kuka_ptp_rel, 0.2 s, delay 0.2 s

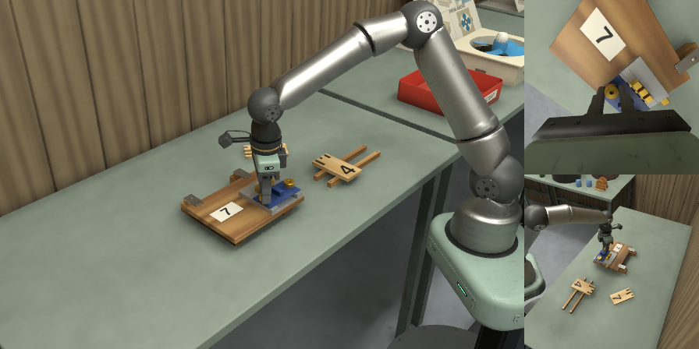R joints 51 33 52 99 -28 62 14, 539 -115 895, 1 0 -100, -7 -100 0, 25. Torso joints 395. Base. Camera 763 921 1641, -17 -82 -55, -98 21 0

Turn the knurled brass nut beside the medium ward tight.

PTP_REL {A1 -2.73, A2 -1.58, A3 -4.13, A4 0.41, A5 2.51, A6 -1.33, A7 20.68}
GRIP(0.3)
